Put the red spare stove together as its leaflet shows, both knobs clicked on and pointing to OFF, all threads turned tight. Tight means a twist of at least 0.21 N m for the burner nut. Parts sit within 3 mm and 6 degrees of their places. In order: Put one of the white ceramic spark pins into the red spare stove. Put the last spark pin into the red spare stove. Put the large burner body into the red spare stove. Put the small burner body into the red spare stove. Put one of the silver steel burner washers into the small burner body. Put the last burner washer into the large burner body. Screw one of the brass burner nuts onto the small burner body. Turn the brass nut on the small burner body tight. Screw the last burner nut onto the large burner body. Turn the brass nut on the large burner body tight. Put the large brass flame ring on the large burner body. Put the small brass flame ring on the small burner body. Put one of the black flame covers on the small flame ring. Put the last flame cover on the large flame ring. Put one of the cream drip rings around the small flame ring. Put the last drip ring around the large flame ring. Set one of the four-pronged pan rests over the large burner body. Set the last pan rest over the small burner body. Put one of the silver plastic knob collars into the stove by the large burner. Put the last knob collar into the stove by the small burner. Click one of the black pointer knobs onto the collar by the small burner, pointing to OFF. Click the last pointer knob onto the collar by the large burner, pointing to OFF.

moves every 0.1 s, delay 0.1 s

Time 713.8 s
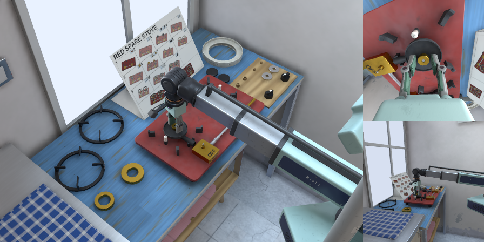C549 R490785492500600500434500575036e511731478

R500500500500429500500
R500500500500429500500
R500500500500429500500
R500500500500441500500
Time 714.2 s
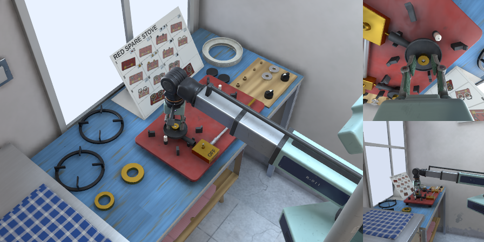C549 R490785492500600500400500500036e511731478

R500500500500463500500
R500500500500484500464
hold
hold
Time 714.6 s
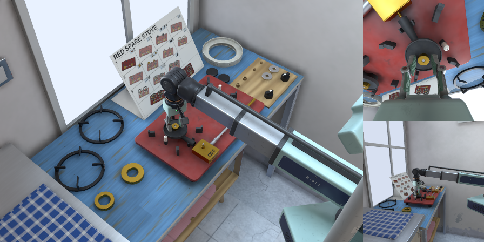C549 R490785492500600500409500458033e510731478

hold
hold
hold
R500500500500513500500
R500500500500535500500
